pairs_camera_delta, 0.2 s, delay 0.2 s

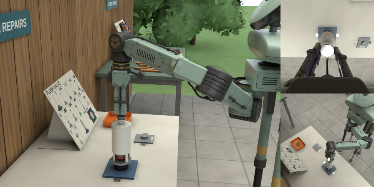R -71 51 1315, -2 96 29, 11 -28 95, 40. Base. Camera 691, 2 -96 -29

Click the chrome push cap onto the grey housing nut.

position x=+0 y=+4 z=+1 grip=-10 | base forward=+0 left=+0 turn_left=+0.0
